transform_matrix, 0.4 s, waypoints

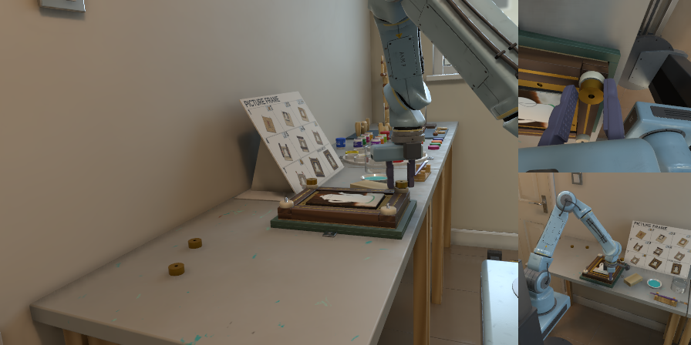R 329 -293 63, 0 0 -100, -92 -40 0, 32. Base. Camera 203 691 304, 44 -87 -20, -90 -43 -7
matrix: 0.401 -0.916 -0.003 0.329 -0.916 -0.401 0.001 -0.293 -0.002 0.002 -1.000 0.063; gripper: 0.032
base: 0.000 0.000 0.000

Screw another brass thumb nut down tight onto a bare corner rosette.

matrix: 0.967 -0.254 -0.003 0.339 -0.254 -0.967 -0.003 -0.301 -0.002 0.004 -1.000 0.064
